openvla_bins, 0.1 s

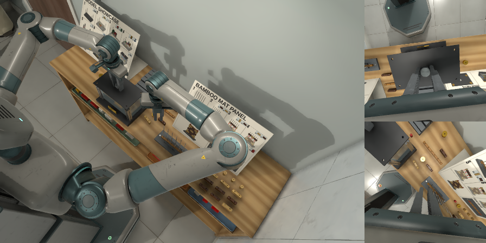R -107 -18 1050, -8 44 89, 100 4 7, 14. L -312 -173 1138, -9 44 89, -78 -59 21, 29. Base. Camera 1141, 9 -44 -89

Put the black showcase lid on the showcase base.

128 128 128 128 128 128 28 128 129 130 128 128 128 48 128 128 128
